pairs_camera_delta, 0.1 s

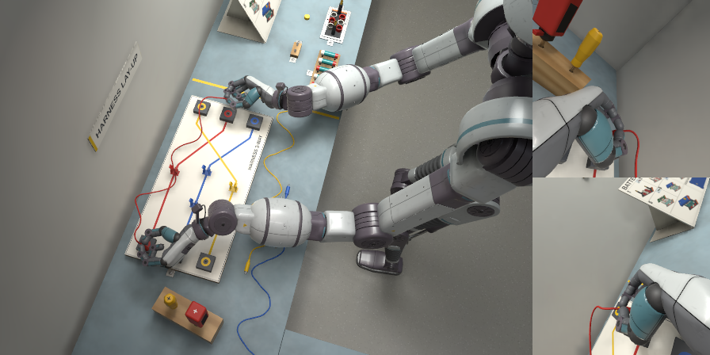R -135 -257 1650, -92 39 8, -28 -78 56, 0, tips 23 48 133, 27 67 137, 9 56 79. L -362 194 1427, -95 -11 28, 18 -95 24, 0, tips 23 -47 133, 28 -66 137, 9 -55 87. Base. Camera 1495, 4 -41 -91

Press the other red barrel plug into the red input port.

R: position x=-21 y=+21 z=-5 rotation rx=+0.0 ry=+0.0 rz=+0.1 thumb thumb_x=+3 thumb_y=+9 thumb_z=-4 index index_x=+2 index_y=-11 index_z=-7 middle middle_x=+0 middle_y=+0 middle_z=+0 | L: position x=-19 y=-18 z=+15 rotation rx=-0.7 ry=+0.4 rz=+0.3 thumb thumb_x=+2 thumb_y=-5 thumb_z=-2 index index_x=+1 index_y=+5 index_z=-3 middle middle_x=+0 middle_y=+0 middle_z=+0 | base forward=+0 left=+0 turn_left=+0.0
